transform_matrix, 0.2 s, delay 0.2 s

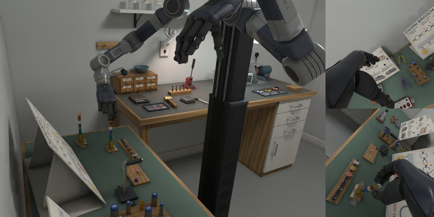R 441 -105 162, 1 -2 -100, 6 100 -2, 17, tips 15 30 125, 24 63 125, 6 63 126, -10 41 64, -22 40 59. L 383 420 514, 0 0 -100, -100 0 0, 96, tips 15 12 123, 21 -106 124, 4 -106 125, -13 -107 122, -28 -104 102. Base. Camera 753 922 617, -45 -82 -36, -88 47 5
right matrix: -0.998 0.056 0.006 0.441 0.056 0.998 -0.016 -0.105 -0.007 -0.016 -1.000 0.162; gripper: 0.017; thumb: 0.015 0.030 0.125; index: 0.024 0.063 0.125; middle: 0.006 0.063 0.126; ring: -0.010 0.041 0.064; little: -0.022 0.040 0.059
left matrix: 0.000 -1.000 -0.002 0.383 -1.000 0.000 -0.001 0.420 0.001 0.002 -1.000 0.514; gripper: 0.096; thumb: 0.015 0.012 0.123; index: 0.021 -0.106 0.124; middle: 0.004 -0.106 0.125; ring: -0.013 -0.107 0.122; little: -0.028 -0.104 0.102
base: 0.000 0.000 0.000

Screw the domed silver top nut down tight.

right matrix: -0.694 -0.720 0.000 0.442 -0.720 0.694 -0.002 -0.103 0.001 -0.001 -1.000 0.162; gripper: 0.018; thumb: 0.015 0.031 0.125; middle: 0.006 0.062 0.126; ring: -0.010 0.040 0.066; little: -0.021 0.039 0.060
left matrix: 0.000 -1.000 -0.001 0.383 -1.000 0.000 -0.002 0.421 0.002 0.001 -1.000 0.514
